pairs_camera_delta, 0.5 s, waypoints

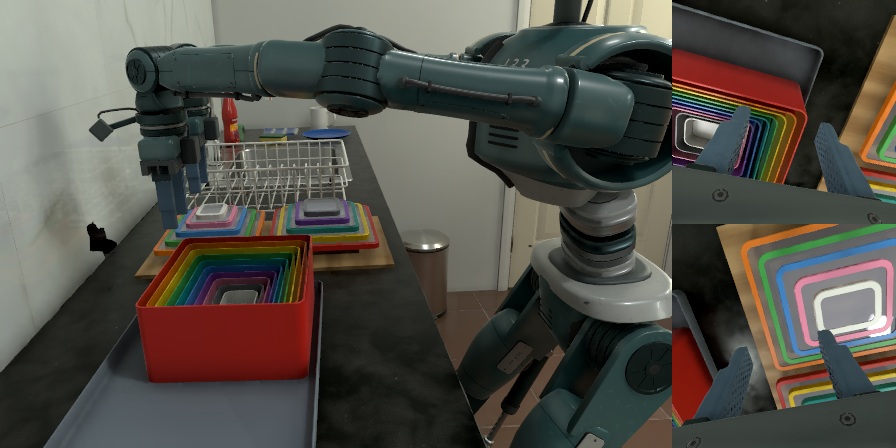R -250 -77 1005, 3 94 34, -4 -34 94, 58. L -241 -16 829, 4 94 33, -5 -33 94, 57. Base. Camera 415, -3 -94 -33

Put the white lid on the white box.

R: position x=+0 y=+0 z=+0 | L: position x=+0 y=+0 z=+0 | base forward=+0 left=-80 turn_left=+0.1
